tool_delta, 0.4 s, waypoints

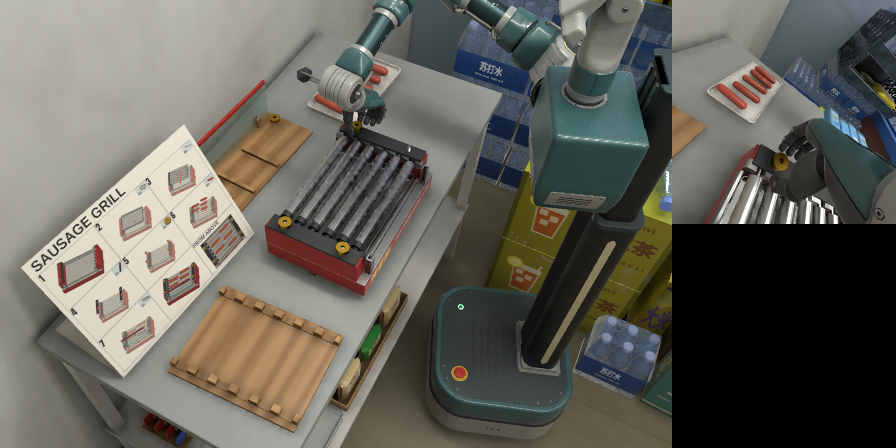R 57 1064 1117, -1 100 0, 52 1 85, 37, tips 15 21 124, 21 73 125, 4 73 125, -13 74 122, -28 75 110. Base. Camera 1196, 1 79 61, 100 -1 0

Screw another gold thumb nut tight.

R501501499499500395499t500500500i500500500m500500500r500500500l500500500 B500500500
